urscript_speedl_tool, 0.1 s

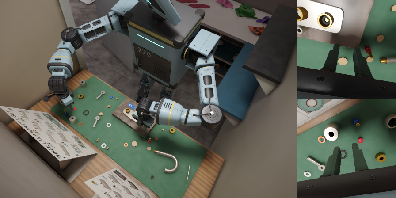R -405 939 591, 0 100 0, -67 0 74, 24. L 34 956 484, 0 100 -1, 81 0 -58, 29. Base. Camera 1058, 6 81 58, 100 -7 0

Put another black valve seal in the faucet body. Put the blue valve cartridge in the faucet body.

speedl(in_tool([0.078, 0.101, 0.067, 0.01, -0.02, -0.04]), a=5) # right
rq_move(199) # right
speedl(in_tool([-0.146, 0.167, 0.043, 0.00, 0.00, 0.00]), a=5) # left
rq_move(188) # left
set_base([0.000, 0.000, 0.00])
